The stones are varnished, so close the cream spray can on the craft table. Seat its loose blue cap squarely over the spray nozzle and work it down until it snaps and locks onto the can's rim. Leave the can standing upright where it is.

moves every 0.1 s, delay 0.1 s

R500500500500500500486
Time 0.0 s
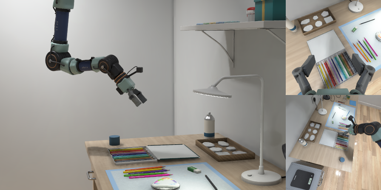C508 R496574730564575482476498403096e396528784

R495501505500497500500
R488504514500493499500
R479507524501489498500
R473509531501485498500
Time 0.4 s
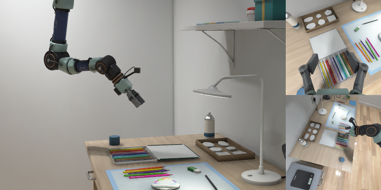C508 R491575736566574489485499401082e392526788

R469510535501482498500
R468510537501481498500
R468510538501481498500
R468511539501481498500
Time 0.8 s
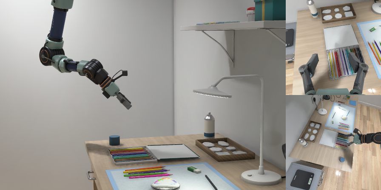C508 R477580752569572508513499401082e385521801

R467512538502481498500
R466511538502480498500
R468510537501481498500
R469511537501482499500
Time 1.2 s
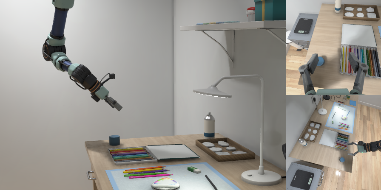C508 R463584768566570528540499408082e387517814

R473509532502484499500
R480507522502488499500
R487505514501492500500
hold
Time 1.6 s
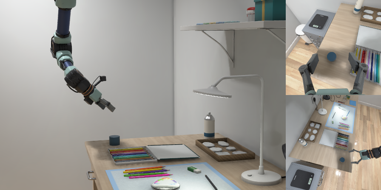C508 R454587779562568540555499417082e395514821

hold
hold
hold
hold
hold
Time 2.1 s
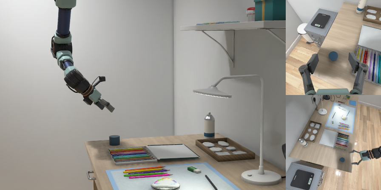C508 R454587779561568541556500417082e394515820

R500504500e500505500
R500512500e500512500
R500519500e500518500
R500524500e501522499
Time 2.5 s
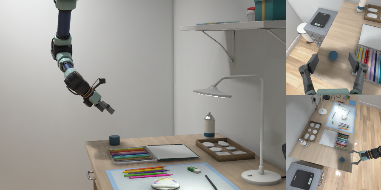C508 R454592779561568541556500417082e394519820

R500526500e501523498
R500523500e501521499
R500520500e500520500
R500520501e500520500
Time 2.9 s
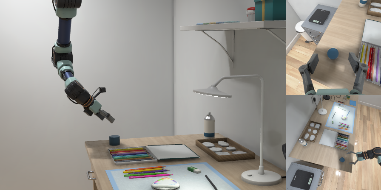C508 R454603779561568541556500417082e395529819

R500520501e500520500
R500519500e500520500
R500519500e501520500
R500519500e501520500
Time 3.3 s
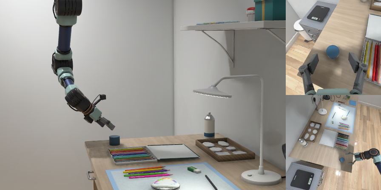C508 R454611779561568541556500417082e394537820

R500517500e500520501
R500510500e500516502
hold
hold
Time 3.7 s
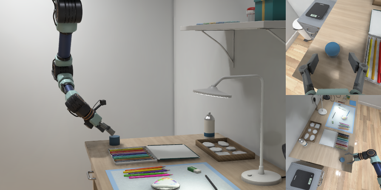C508 R453616779561568541556500417082e394544820

hold
hold
hold
R505508504
R511516508
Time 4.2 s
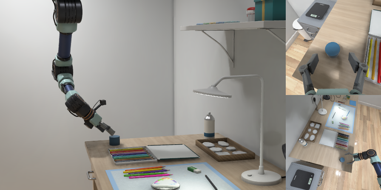C508 R454616779561568541556500417082e392544819

R513520511
R515521513500500500500
R514519511
R511514509
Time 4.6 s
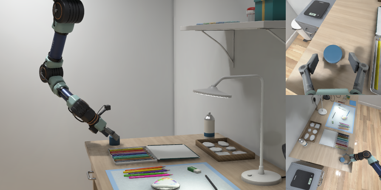C508 R460625784560568542557500418082e377546804

R506508506
hold
hold
R500500500500500500466
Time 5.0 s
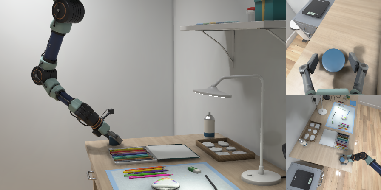C508 R462628786560568541556500417082e375547799

hold
hold
hold
hold
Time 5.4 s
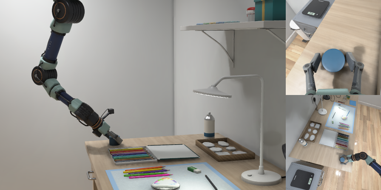C508 R462628786560568541556500417058e375547799

hold
hold
hold
R501488500500500500496
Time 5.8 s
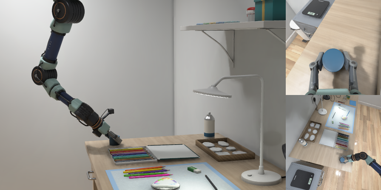C508 R462628786560568541556500417051e375547799

R504476500
R512471500500501500500
R522472500
R534477501500501499500
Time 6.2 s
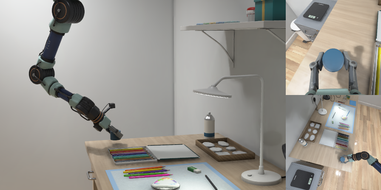C508 R466618786560569540556500417050e370546795

R545481502501502499500
R551483503
R552484503500502499500
R553484502
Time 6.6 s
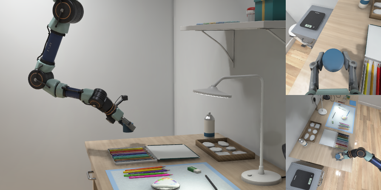C508 R485610787561568540554500416050e379553780

R552484502500502500500
R552484502
R552484502500502500500
R552484501
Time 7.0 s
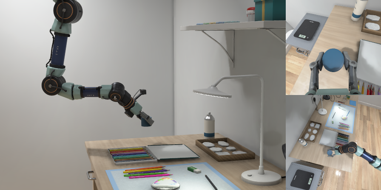C508 R508603788563568538552500414050e398558775

R552484502500502500500
R551484502
R551485502500502500500
R551484501
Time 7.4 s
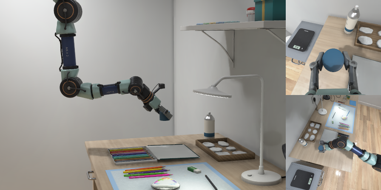C508 R531597789563568536549501413050e420559773

R552484502500502500500
R550484502
R546486502499502499500
R537489501
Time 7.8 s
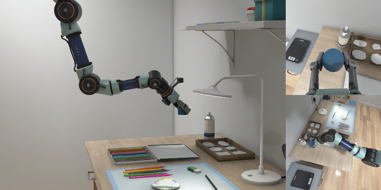C508 R553590790564568535547501412050e442554772

R526492501500501500500
R512496500
hold
hold
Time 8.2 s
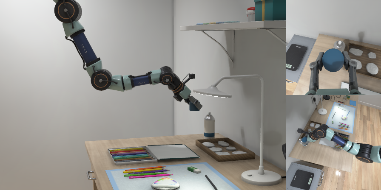C508 R563587790565568534546500411050e449551772

hold
hold
R510500501
R521500503
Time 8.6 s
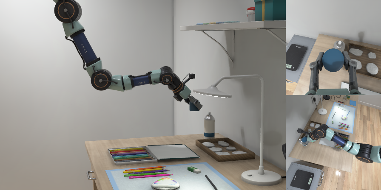C508 R564587790565568534546500411050e450550772

R532499505
R534501505
R531503504
R522507503
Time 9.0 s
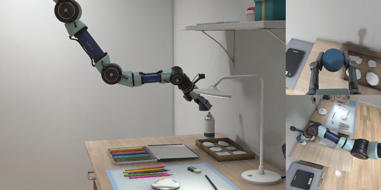C508 R578588792564568534547501412050e464542773

R512513502
R504516500
R500516499
R500513499500501500490
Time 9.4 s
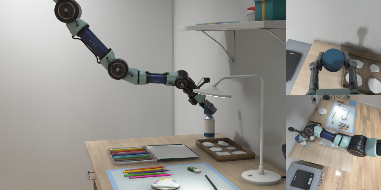C508 R581594793565568534546500411051e469538773

R500511500
R499510500
R498509500
R496509500499500501500
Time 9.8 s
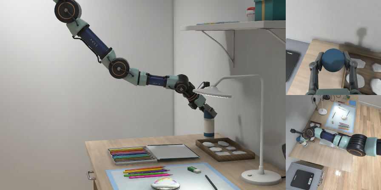C508 R581598793565568534546500411052e470537773

R495510499499500502500
R493512499
R493513499
R493513499499500503500
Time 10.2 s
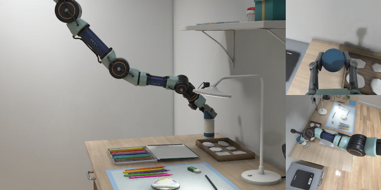C508 R581598793565568533546500411053e469538773

hold
R494510500
R496504500500499500500
R499499501
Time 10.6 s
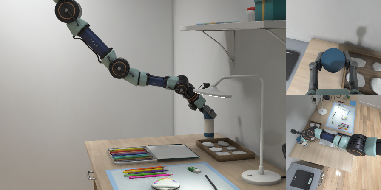C508 R581599793565569533546500411053e469538773

R501494501501500499500
R502491501
R501493500
hold
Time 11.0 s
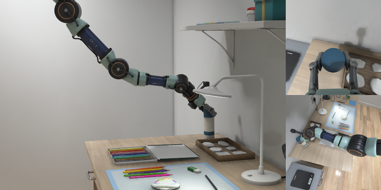C508 R581597793565568534546500411053e469538773

hold
hold
R501505500
R501510500
R500507500
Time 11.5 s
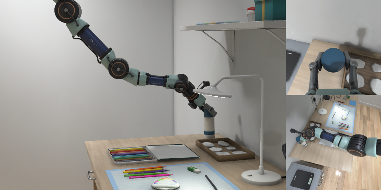C508 R581598793565568534546500411053e470537773

R500502500500500500525
hold
hold
hold
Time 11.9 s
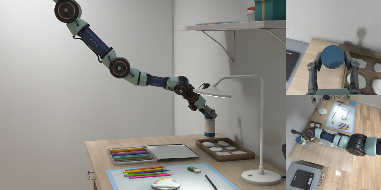C508 R581600793565568534546500411069e470537773

hold
hold
R499499500500500500518
R494491497
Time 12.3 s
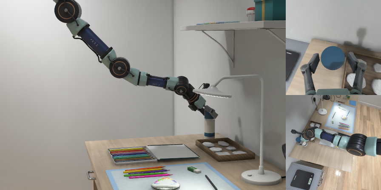C508 R581599793565568534546500411078e470537773

R488482494
R480473490
R476466487
R474464486
